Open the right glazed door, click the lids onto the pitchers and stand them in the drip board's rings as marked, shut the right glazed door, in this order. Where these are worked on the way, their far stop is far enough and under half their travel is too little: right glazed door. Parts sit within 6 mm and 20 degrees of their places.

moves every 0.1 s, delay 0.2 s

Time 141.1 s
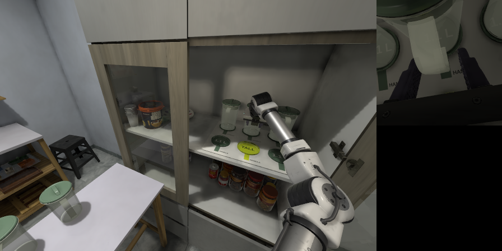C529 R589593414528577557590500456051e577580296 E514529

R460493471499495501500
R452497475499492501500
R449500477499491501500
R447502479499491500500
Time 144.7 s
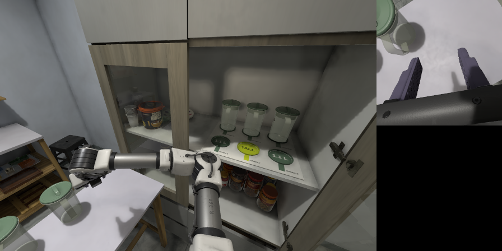C529 R395622342459583538567499575051e508588333 E514529

R451508485500492500500
R461512488500493500500
R472512492500495500500
R486508496
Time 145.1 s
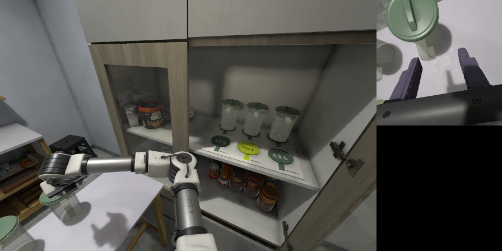C529 R377626337455584532558500582051e490590332 E514529

hold
R501500501
hold
hold
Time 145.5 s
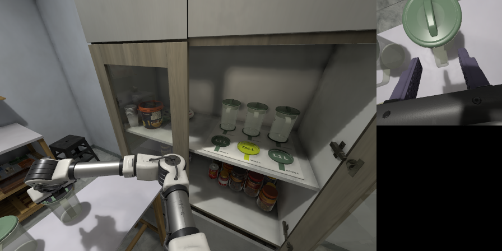C529 R371629335454584531555500583051e487591331 E514529

R500500500
R498509500
R495524500500501501500
R494537500500502501500
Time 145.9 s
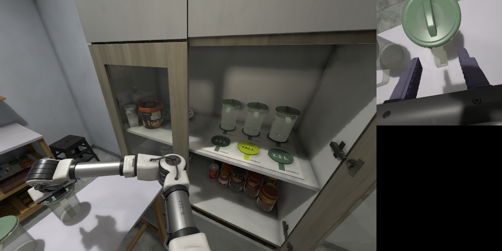C529 R371630335454584531555500583051e487591331 E514529

R495543500
R497545500
R498544500
R499540501
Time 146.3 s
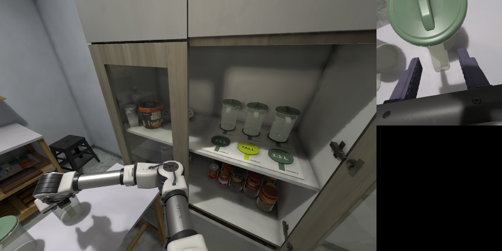C529 R369647335454583531557500582051e485600330 E514529

R499535501
R500525500
hold
R500502500
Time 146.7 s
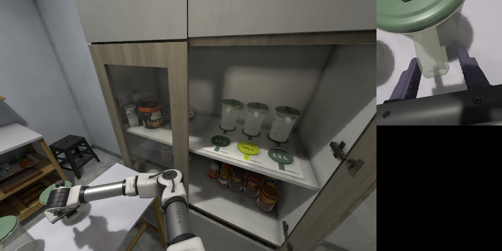C529 R369662335454583531557500582051e485608328 E514529

hold
R500500500500500500460
R500500500500500500460
R500500500500500500460
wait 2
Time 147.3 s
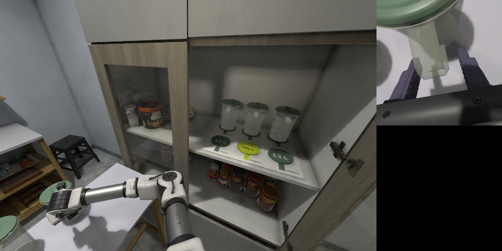C529 R369662335454583531557500582048e485608328 E514529

R500500500500500500460
hold
hold
hold
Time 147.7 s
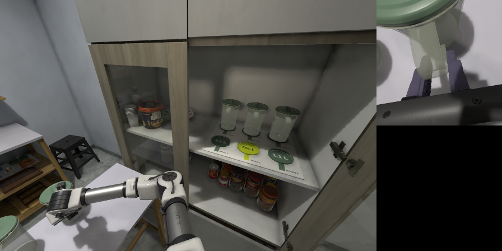C529 R369662335454583531557500582022e485608328 E514529

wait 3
R505487501500501500500
R512475502500502500500
R527472505501504501500
R542478508501507501500
R550481510500508500500
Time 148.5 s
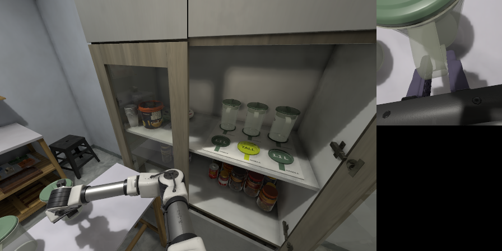C529 R372656336455583532558500581022e490605330 E514529

R552482509500508500500
R552483508500509500500
R552482508500509500500
R551481508500509500500
